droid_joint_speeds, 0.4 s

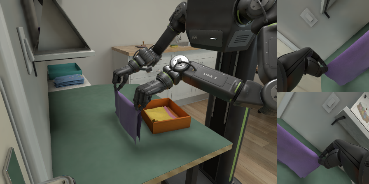R joints 20 33 -49 121 -10 -72 58, 503 -111 158, 36 1 -93, 93 2 36, 0, tips 12 34 104, 14 45 105, 6 38 53, -8 36 47, -18 35 43. L joints 21 34 -51 122 -12 -75 62, 496 114 158, 36 0 -93, -93 -3 -36, 0, tips 14 -34 103, 14 -45 104, 5 -37 52, -8 -36 47, -18 -35 42. Torso joints 798. Base. Camera 719 611 435, -38 -85 -37, -91 41 -1

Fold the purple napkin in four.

[-0.16, 0.09, -0.07, 0.22, -0.16, -0.08, 0.10, 1.00, 0.000, 0.000, 0.000, 0.000, 0.000, 0.000, 0.000, 0.000, 0.000, 0.000, 0.000, 0.000, 0.000, 0.000, 0.000, -0.26, 0.02, 0.05, 0.21, -0.19, -0.05, -0.02, 1.00, 0.000, 0.000, 0.000, 0.000, 0.000, 0.000, 0.000, 0.000, 0.000, 0.000, 0.000, 0.000, 0.000, 0.000, 0.000, 0.001, 0.000, 0.000, 0.000]
